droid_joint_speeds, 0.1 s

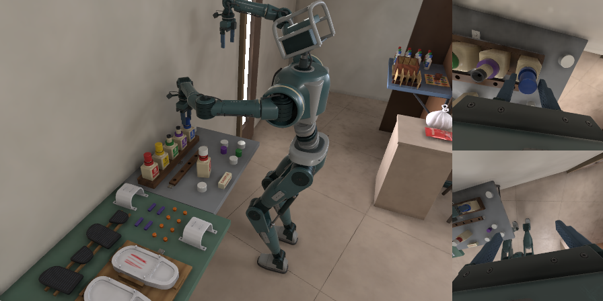R joints 141 26 -128 64 -46 102 -154, 505 -237 463, 0 0 -100, 0 -100 0, 110. L joints 87 24 -90 69 -92 87 -135, 570 138 147, 1 0 -100, 0 -100 0, 45. Torso joints 406. Base. Camera -225 1368 985, 34 -74 -58, -91 -42 1

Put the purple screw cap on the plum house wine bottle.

[0.00, 0.00, 0.00, 0.00, 0.00, 0.00, 0.00, 0.00, 0.15, 0.04, 0.06, 0.12, 0.08, 0.17, 0.50, 0.59, 0.000, 0.000, 0.000, 0.00]
